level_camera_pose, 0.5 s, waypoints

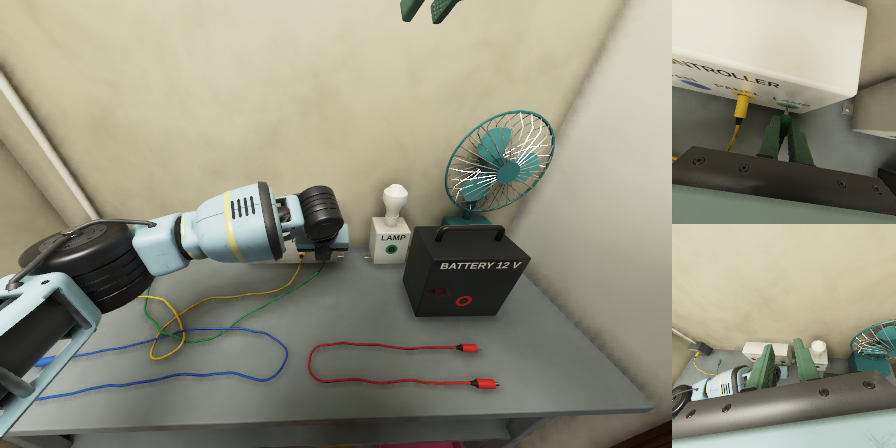R 95 -65 321, -27 52 81, 95 0 31, 28. L -31 376 442, -2 87 50, 100 0 3, 13. Base. Camera 1291, 0 54 84, 100 0 0
R524484330473552581595500531028 L492594360498587550600500503013 B500500500

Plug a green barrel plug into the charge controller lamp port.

L492594364498586550600500503000
